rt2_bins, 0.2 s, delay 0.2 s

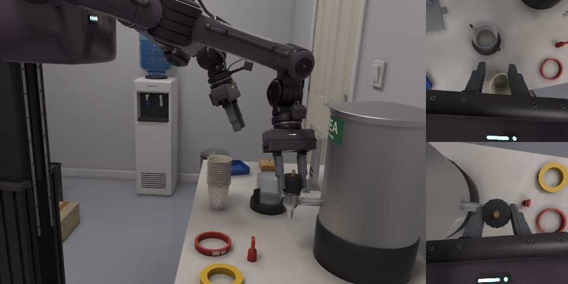R 600 -59 178, 14 -40 -91, -94 -33 0, 40. L 458 168 252, 42 -7 -91, -16 -99 0, 36. Base. Camera 529 -835 475, -14 96 -26, 99 15 3

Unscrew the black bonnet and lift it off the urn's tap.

0 128 128 128 127 129 157 185 128 128 128 128 128 128 171 128 128 128
